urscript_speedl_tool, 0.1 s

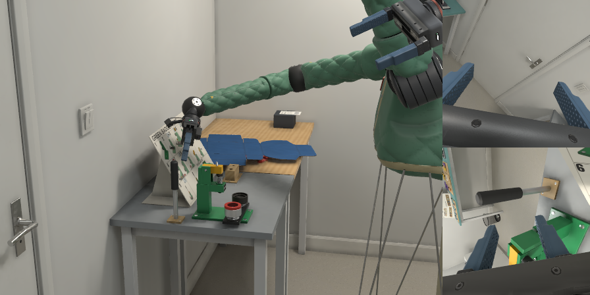R -135 628 2092, -12 62 -78, -16 76 63, 52. L 274 138 1143, -91 40 -5, -22 -41 89, 110. Base. Camera 842, 0 28 96, 100 1 0

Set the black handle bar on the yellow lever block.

speedl(in_tool([0.084, -0.083, 0.024, -0.81, -0.39, -0.48]), a=5) # right
rq_move(135) # right
speedl(in_tool([0.000, 0.000, 0.000, 0.00, 0.00, 0.00]), a=5) # left
rq_move(0) # left
set_base([0.000, 0.000, 0.00])
